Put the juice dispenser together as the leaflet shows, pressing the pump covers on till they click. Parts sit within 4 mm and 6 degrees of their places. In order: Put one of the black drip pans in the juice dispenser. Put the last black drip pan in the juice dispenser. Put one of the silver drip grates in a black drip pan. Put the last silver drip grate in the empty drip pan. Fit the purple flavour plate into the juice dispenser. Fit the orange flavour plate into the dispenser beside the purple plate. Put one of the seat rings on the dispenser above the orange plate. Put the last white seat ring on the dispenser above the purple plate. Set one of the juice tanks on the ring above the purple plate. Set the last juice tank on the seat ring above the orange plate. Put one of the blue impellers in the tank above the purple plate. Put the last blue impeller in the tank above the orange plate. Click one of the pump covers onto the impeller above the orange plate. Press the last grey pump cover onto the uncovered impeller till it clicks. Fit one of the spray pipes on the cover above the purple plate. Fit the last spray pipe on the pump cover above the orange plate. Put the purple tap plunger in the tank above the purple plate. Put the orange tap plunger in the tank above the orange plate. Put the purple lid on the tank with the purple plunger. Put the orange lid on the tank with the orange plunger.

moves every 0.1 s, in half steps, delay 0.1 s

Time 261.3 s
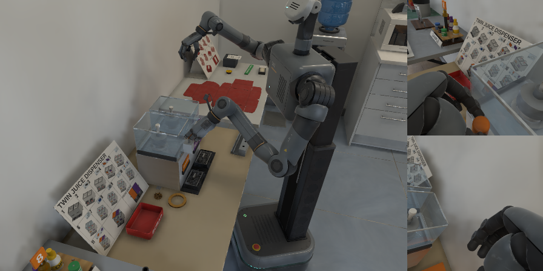C536 R480655635493600496407492465031t516523623i526570625m506571624r487540566e578656669 L485707531454579540552488585008t517471623i525439624m506455563r486457556e578699474

L500530500
L500526500
L500520500
hold
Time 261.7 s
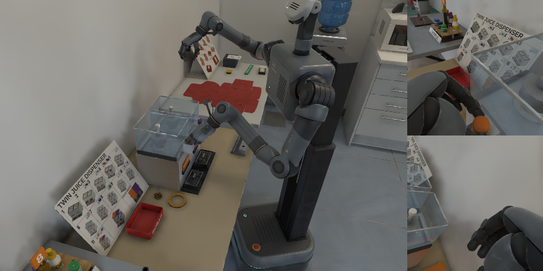C536 R480655635493600496407492465031t516523623i526570625m506571624r487540566e578656669 L485713532454579540552487585008t517471623i525438624m506455563r486457556e580699473

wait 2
Lt503487496i499512496
Lt500499500i500501500
L500498500t500501500i500499500
Lt500501500i500499500
Lt500501500i500498500
Lt500502500i500498500
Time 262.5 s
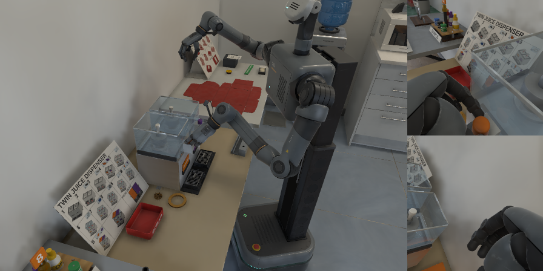C536 R480655635493600496407492465031t516523623i526570625m506571624r487540566e578656669 L485714532454579540552487585011t516473623i525436625m506455563r486457556e580699473

Lt501506500i501493500m500501504r500501504
Lm500500506r500503506
Lm500500506r500503507
Rt501498500i500502500m500502500 Lt500501500m500500506r500501505
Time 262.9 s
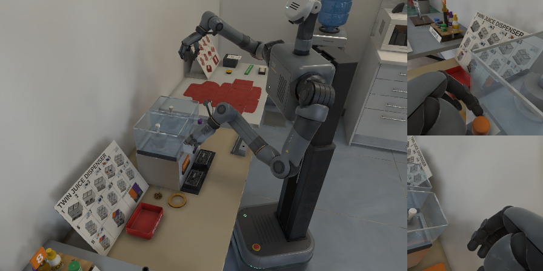C536 R480655635493600496407492465031t516523623i526570625m506571624r487540566e578656669 L485714532454579540552487585019t517478623i526430625m506456568r487459561e580699473

R498512499500496500500t501492500i501508500m500507500 L502488501m500501505r500500504
R498530499500490500500 L502472499m500501504r500500503
R495552503500480500500 L502458494500502500500r500500502
R495570505500472500500 L502452486499504498500e484492491
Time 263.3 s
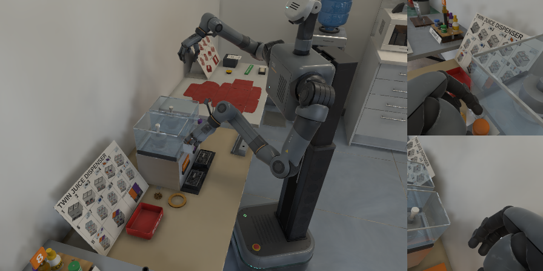C536 R480659634493600496409492460044t517516623i526577625m506577624r487540566e579658668 L485709531454579540552487585020t517479623i526429625m506456574r487460566e579699473

R493586504500468500500 L504454468495510495500
R493596504500468500500 L508460446491516494500
R495600503500468500500 L512464426488522491500
R498600501500466500500 L512464410484526490500e515474429
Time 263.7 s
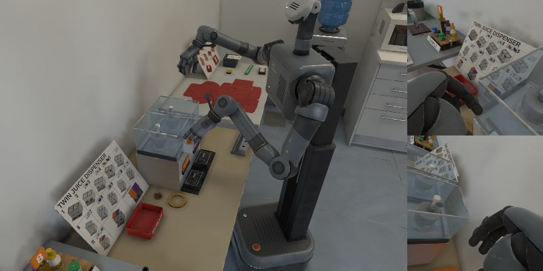C536 R478679636494600494421492439046t517515623i526578625m506578624r487540566e581665666 L487700523461583540559489580020t517479623i526429625m506457574r487460566e579696465

R497600503502466501500 L510464401484530490500e519466420
R499602504502468501500 L509468399484530490500e525464424
R501602502500470500500 L504474402482530491500
R501602502500470500500 L497476402481530493500
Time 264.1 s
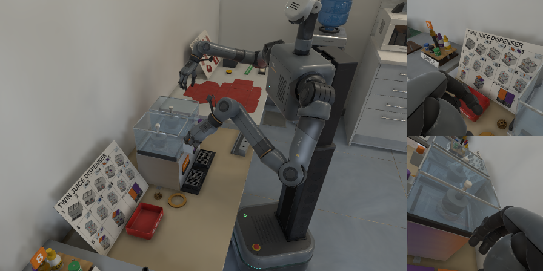C536 R478702636496600493439492421046t517515623i526578625m506578624r487540566e579669663 L489693500476590536575493566020t517479623i526429625m506457574r487460566e584688448

R504600501502468501500 L492478400481530495500
R504600501502468501500 L490480400481530495500
R506602502500468500500 L498474400480528497500
R505600503500468500500 L511464404482528499500e536450452
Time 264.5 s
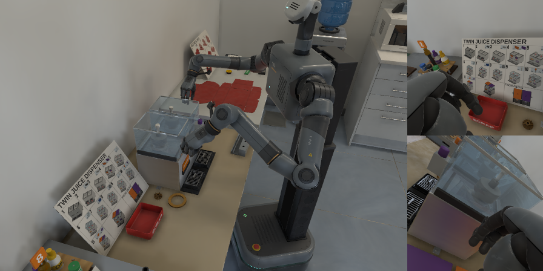C536 R479722636498600493457493410046t517515623i526578625m506578624r487540566e575673660 L488689481487595528587497549020t517479623i526429625m506457574r487460566e588681439

R508600502502470501500 L526456412484526500500
R508600500502470501500 L533450416484524500500
R508594500502470501500 L539450417484522500500
R508584500501474502500 L540450420485522500500
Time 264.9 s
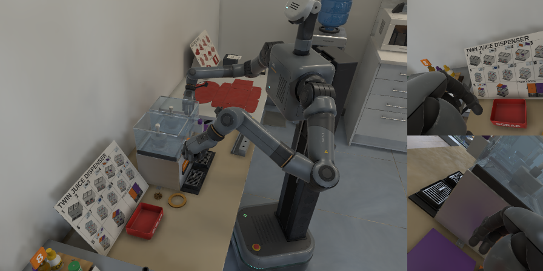C536 R480745637500600493480493402046t517515623i526578625m506578624r487540566e567678654 L493680460492598517595503531020t517479623i526429625m506457574r487460566e598671430

R507566498500478500500 L542448422485522500500
R505548497500484500500 L546446423485520502500
R502526499502492501500 L549446424487518503500
L553446425489518501500
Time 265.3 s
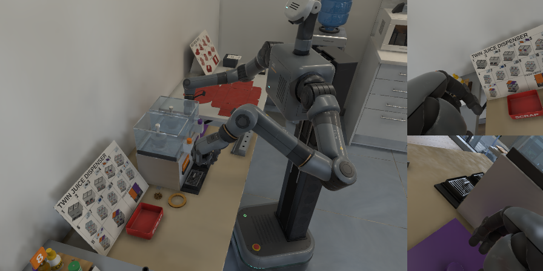C536 R482760636501600492497492400046t517515623i526578625m506578624r487540566e558681648 L502668442492599507599506514020t517479623i526429625m506457574r487460566e608666427

L553450434491514502500
L551456441492510500500
L543466456494508500500
L533474471
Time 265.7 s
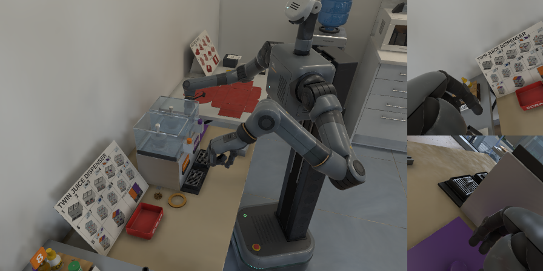C536 R482761636501600493498493400046t517515623i526578625m506578624r487540566e558682648 L514657427491600501600509503020t517479623i526429625m506457574r487460566e614665427

L519486484
L508496494
hold
hold
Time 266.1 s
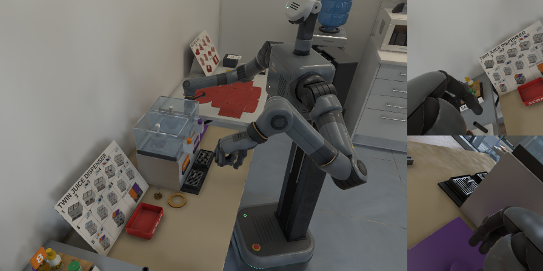C536 R482761636501600493498493400046t517515623i526578625m506578624r487540566e558682648 L519654423491600500600509501020t517479623i526429625m506457574r487460566e615665428

R502516501
R501530502500498500500
R500538500
R500538500t500503500i500497500m500498500
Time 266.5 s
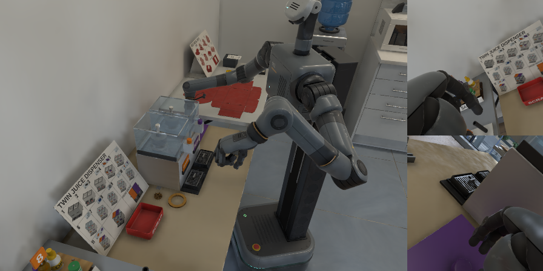C536 R482764637501600493498493400046t517515623i526578625m506578624r487540566e556682647 L519654423491600500600509501020t517479623i526429625m506457574r487460566e615665427

R500534500t500509500i499492500m500492500
R500526500t500512500i499488500m500489500
R500516500t500511500i499488500m500489500
Rt500509500i499488500m500489500
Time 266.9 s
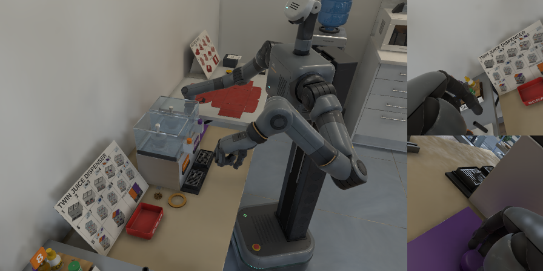C536 R482772637501600493498493400031t517523623i526571625m506571624r487540566e552683642 L519654423491600500600509501020t517479623i526429625m506457574r487460566e615665427

Rt500501499i500498499m500500499
Rt501512497i500495498m500497498r500501498
Rt502523493i499492496m500493496r500500497
Rt502524492i499489496m500491496r500500497
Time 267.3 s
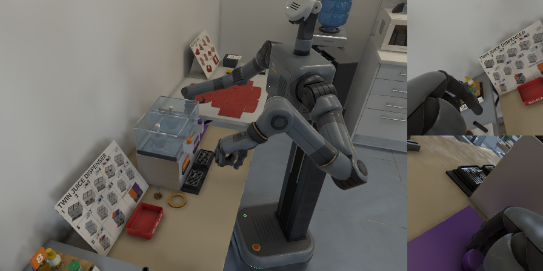C536 R482773637501600493498493400025t517526623i525567625m506567624r487541565e551683642 L519654423491600500600509501020t517479623i526429625m506457574r487460566e615665427

R501496498t502524492i499486496m500488496r500500497
R501482498r500500497
R500468500r500500497
R499464502t503520494i499488497m500490497r500500497
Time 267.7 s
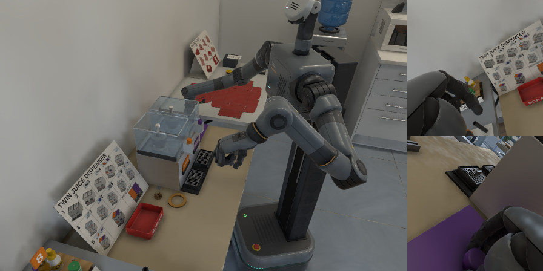C536 R482770637501600493498493400023t516527623i525566624m506566624r487540561e554683644 L519654423491600500600509501020t517479623i526429625m506457574r487460566e615665427

R499468502t502517495i499490497m500491497
R500480500t503520494i499488497m500490496r500501497
Rt503523493i499487496m500489496
Rt503524492i499486496m500488495
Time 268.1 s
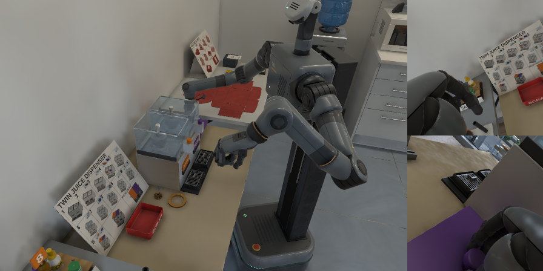C536 R482765637501600493498493400023t517527623i525567625m506566624r487541558e556682646 L519654423491600500600509501020t517479623i526429625m506457574r487460566e615665427

Rr500501499
R500496500r500502499
R496478501
R491454502500502500500
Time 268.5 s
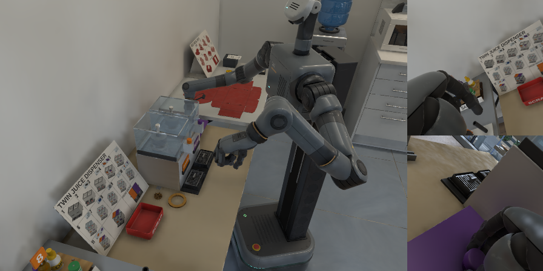C536 R482763637501600493498493400023t517527623i525566625m506566624r486543556e556682647 L519654423491600500600509501020t517479623i526429625m506457574r487460566e615665427

R484428504500504500500
R479410509500506500500e512472532
R480400513498510499500e511468534
R477394517498514499500
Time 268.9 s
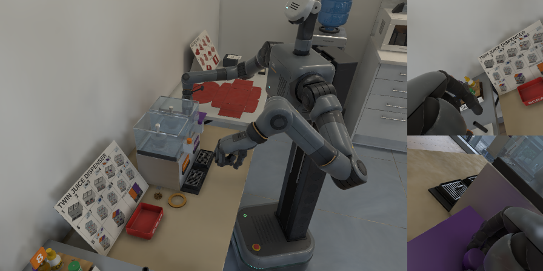C536 R478745639500600493493493400023t517527623i525566625m506566624r486543556e559677653 L519654423491600500600509501020t517479623i526429625m506457574r487460566e615665427

R476394518500518500500
R478394521500522500500
R479394523500528500500
R479394525500532500500
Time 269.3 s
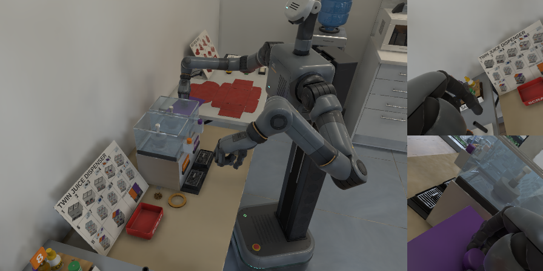C536 R473724643499600493479493402023t517527623i525566625m506566624r486543556e561672658 L519654423491600500600509501020t517479623i526429625m506457574r487460566e615665427

R480396521498534499500
R483400518498536499500
R482406512500536500500
R483410502500538500500
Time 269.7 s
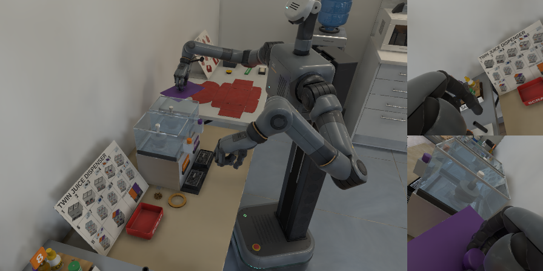C536 R468699647498600494451493413023t517527623i525566625m506566624r486543556e565664664 L519654423491600500600509501020t517479623i526429625m506457574r487460566e615665427

R484414481499538502500e516474517
R486422459500536500500
R487432432500536500500
R489446410500534500500
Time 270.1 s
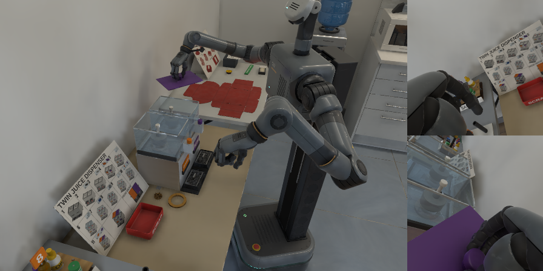C536 R465682639496600495429493430023t517527623i525566625m506566624r486543556e567659666 L519654423491600500600509501020t517479623i526429625m506457574r487460566e615665427

R493466397500532500500
R493480395499530502500
R493490395498532501500
R494496399498536499500
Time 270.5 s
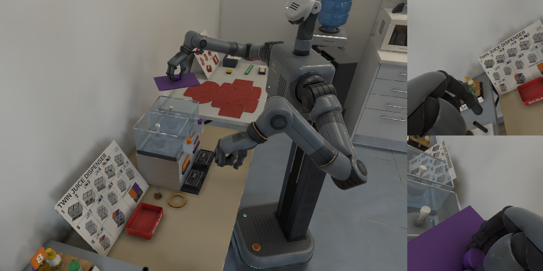C536 R463677619494600497416493447023t517527623i525566625m506566624r486543556e565657667 L519654423491600500600509501020t517479623i526429625m506457574r487460566e615665427

R495502412498538499500
R494506422499538502500
R494508430499538502500
R497512433498538501500e450528464
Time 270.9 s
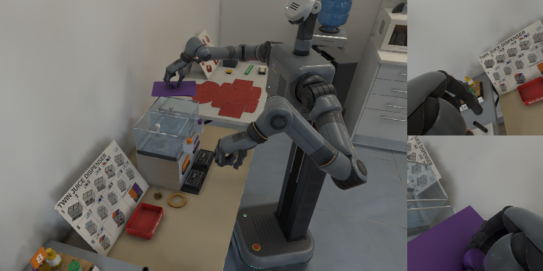C536 R461678598494600499403493476023t517527623i525566625m506566624r486543556e554658662 L519654423491600500600509501020t517479623i526429625m506457574r487460566e615665427

R501518434498536501500
R502522438500532500500
R505522450500522500500
R508520463500512500500
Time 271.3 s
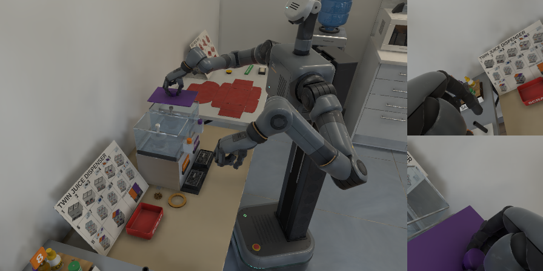C536 R462682586493600500400493498023t517527623i525566625m506566624r486543556e546663655 L519654423491600500600509501020t517479623i526429625m506457574r487460566e615665427

R507512481
hold
hold
hold
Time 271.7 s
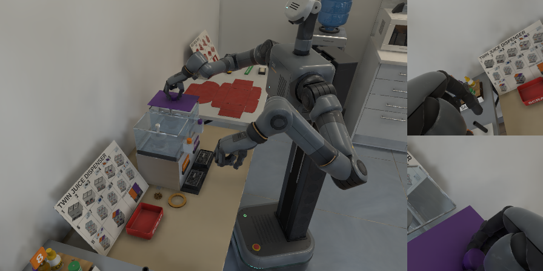C536 R463685582493600500400493501023t517527623i525566625m506566624r486543556e543666652 L519654423491600500600509501020t517479623i526429625m506457574r487460566e615665427

R500510500498498501500
R500520500
R499522502
R500520500
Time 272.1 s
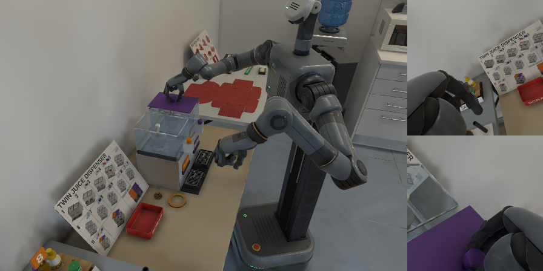C536 R463688582493600499400493500023t517527623i525566625m506566624r486543556e545667652 L519654423491600500600509501020t517479623i526429625m506457574r487460566e615665427

R502516501
R500512500
R500506500
hold
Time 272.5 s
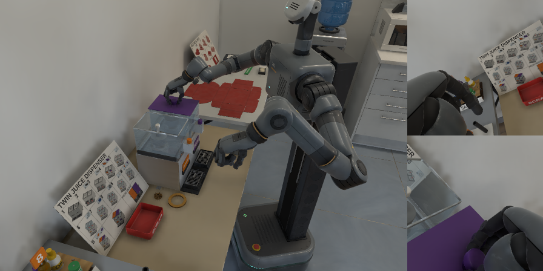C536 R463691582492600499400492500023t517527623i525566625m506566624r486543556e546668652 L519654423491600500600509501020t517479623i526429625m506457574r487460566e615665427

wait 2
Rt502518495i499490497m500491497
Rt501506499i500497499m500497499
Rt500499500i500501500m500501500
Rt500499500i500501500m500501500
Rt500499500i500501500m500502500
R500500500t500498500i500502500m500502500
Rt500494500i501506500m500506500r500499502
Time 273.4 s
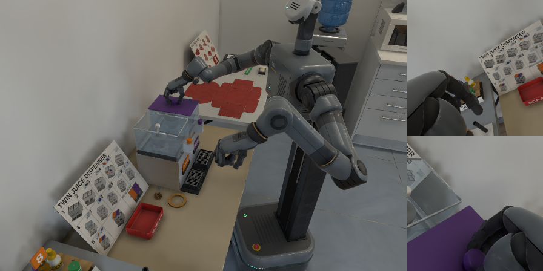C536 R463691582493600499400493500028t517524623i526569625m506569624r486543556e546668652 L519654423491600500600509501020t517479623i526429625m506457574r487460566e615665427

Rt500493500i501507500m500506500r500499505
Rt500493500i500505500r500499505
Rt500494500r500499505
R500486500r500499505
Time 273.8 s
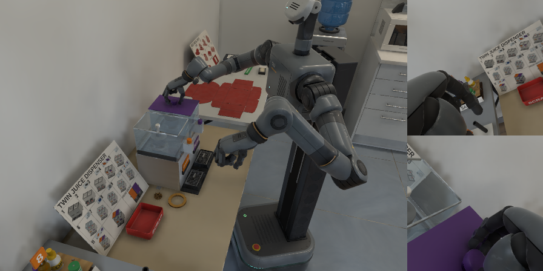C536 R463691582492600499400493500041t517517623i526575625m506575624r487542562e546668652 L519654423491600500600509501020t517479623i526429625m506457574r487460566e615665427

R500470500t500496500i500501500m500502500r500499504
R498452508500502500500t500499500i500503500m500503500r500499503
R496442515500506500500
R490452539500510500500t500501500
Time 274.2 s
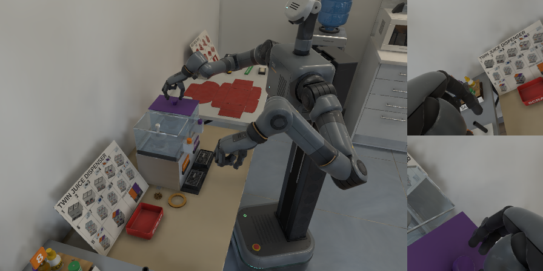C536 R462682584493600499400493502046t517514623i526578625m506577624r487540566e543666652 L519654423491600500600509501020t517479623i526429625m506457574r487460566e615665427

R482470566500516500500r500500501
R481496586501516498500e528480528
R481522594501514498500
R479542594502512501500
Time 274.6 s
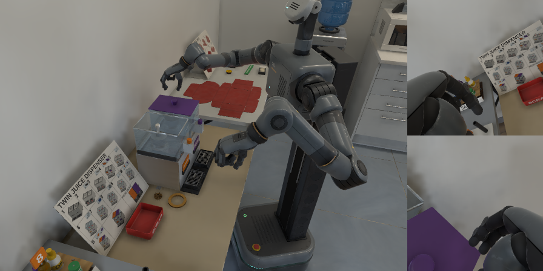C536 R458680601493600500401494514046t517515623i526578625m506578624r487540567e549662658 L519654423491600500600509501020t517479623i526429625m506457574r487460566e615665428

R481556586502510501500
R479564577500508500500
R479572571500506500500
R479580563502504501500
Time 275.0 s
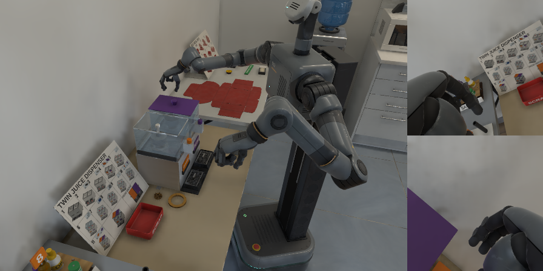C536 R453694619494600500402494520046t517515623i526578625m506578624r487540567e557664661 L519654423491600500600509501020t517479623i526429625m506457574r487460566e615665428

R478586558502504501500
R478588550e510518494
R477590546499504502500e505522489
R476594541e500526484
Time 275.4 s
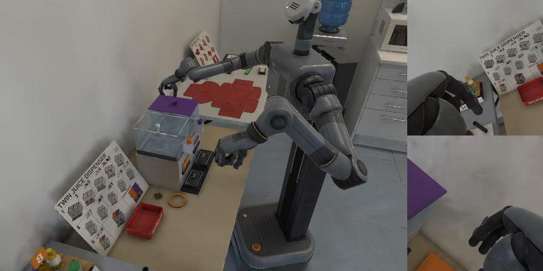C536 R448714631494600501403494522046t517515623i526578625m506578624r487540567e560668659 L519654423491600500600509501020t517479623i526429625m506457574r487460566e615665427

R477594537500502500500
R480594536502502501500
R483596533501504502500
R485596531499504502500
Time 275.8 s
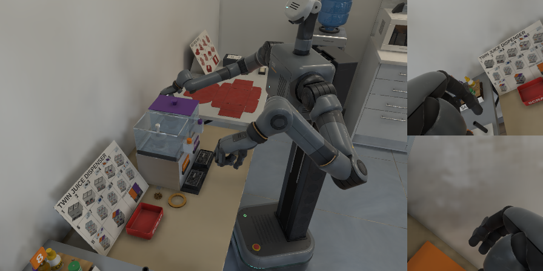C536 R445732638494600501403494524046t517515623i526578625m506578624r487540567e558673656 L519654423491600500600509501020t517479623i526429625m506457574r487460566e615665428

R487596532500504500500
R490592530
R491582527499504502500
R495564519
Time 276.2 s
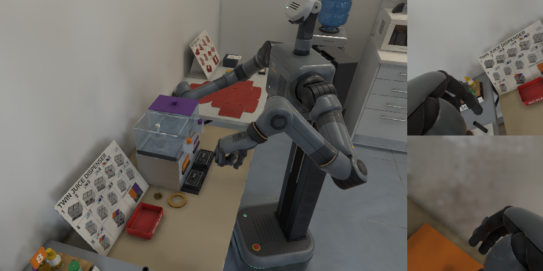C536 R442755646494600501404494527046t517515623i526578625m506578624r487540567e554681646 L519654423491600500600509501020t517479623i526429625m506457574r487460566e615665428

R498546514
R498524508
hold
R500500500
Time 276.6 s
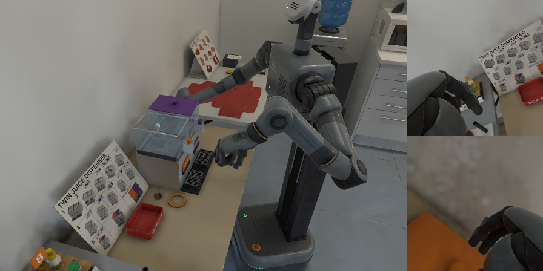C536 R441761648493600501404493527046t517515623i526578625m506578624r487540567e552683643 L519654423491600500600509501020t517479623i526429625m506457574r487460566e615665428

hold
hold
R502510501500502500500
R502526501502502499500
R502534501
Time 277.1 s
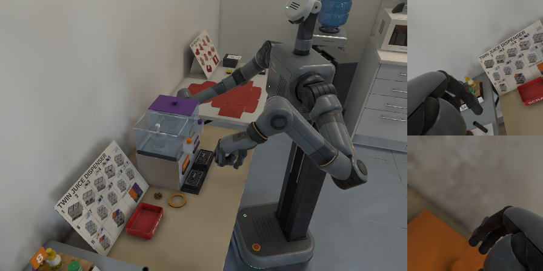C536 R442764648494600502404493528046t517515623i526578625m506578624r487540567e552684641 L519654423491600500600509501020t517479623i526429625m506457574r487460566e615665427

R501536498t500502500i500498500m500499500
R500536500t500507500i499492500m500493500
R502530501t500512500i499488500m500488500
R500518500t500511500i499487500m500488500
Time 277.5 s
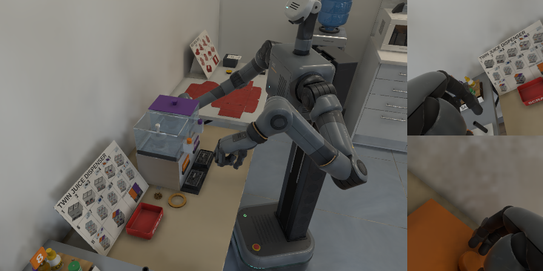C536 R442771648494600502404494528038t517519623i526573625m506574625r487540567e549686637 L519654423491600500600509501020t517479623i526429625m506457574r487460566e615665427

Rt500510500i499488500m500488500
Rt500497500i500500499m500498500
R502502501t501507498i500495498m500498498r500500499
Rt502518495i499491497m500494496r500500497
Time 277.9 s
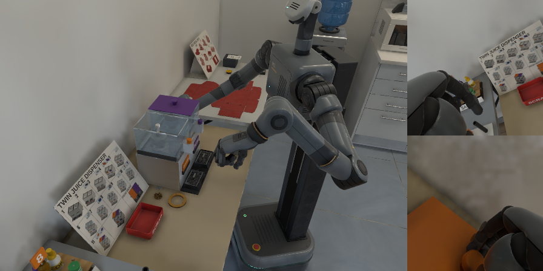C536 R442772648494600502404493528027t517522624i525567625m506565625r487540567e548686635 L519654423491600500600509501020t517479623i526429625m506457574r487460566e615665428

Rt503527492i499487496m500490495
Ri499487496r500500497
R500486500i499485496m500489496r500500497
R500470500r500500497
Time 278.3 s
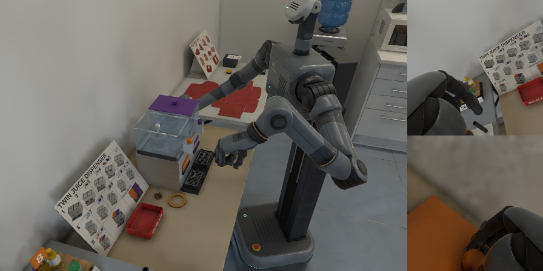C536 R442772648494600502404494528023t517526623i525566625m506565624r487540563e549686636 L519654423491600500600509501020t517479623i526429625m506457574r487460566e615665428

R500462500r500500497
R500464500e509486527
R500476500t503525492r500501497
hold
